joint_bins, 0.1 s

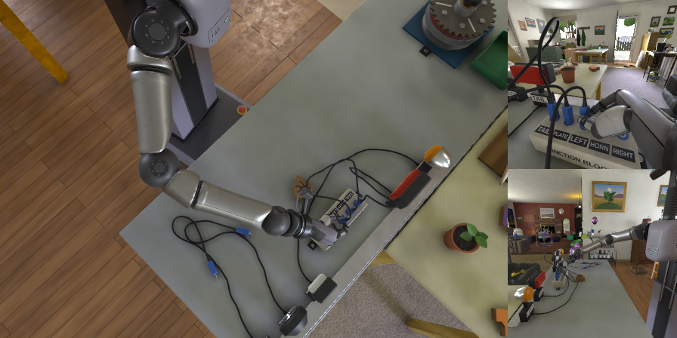R joints 62 55 100 74 -62 -14 17, 639 -197 915, 24 74 -63, 96 -26 6, 0, tips 22 34 102, 14 52 105, 6 38 53, -8 36 47. Torso joints 811. Base. Camera 525 -453 1937, -14 23 -96, 82 57 1

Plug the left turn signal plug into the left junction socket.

128 128 128 128 128 128 128 0 128 128 128 128 128 128 128 128 128 128 128 128 128 128 128 128
